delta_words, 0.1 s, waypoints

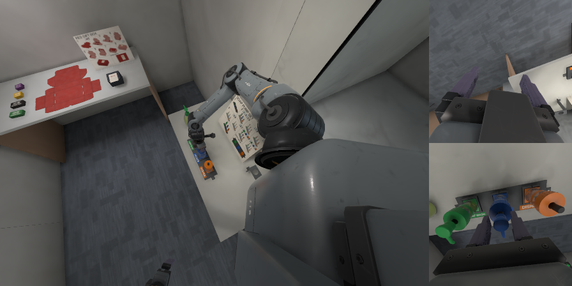R -92 893 364, 1 100 0, 44 0 -90, 44. L -194 758 -264, 0 100 0, 18 0 98, 94. Base. Head -80 66. Camera 1072, 0 91 41, 100 0 0

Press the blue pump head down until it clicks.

R up 12 tipaway 0 L down 1 B500500499 E501500
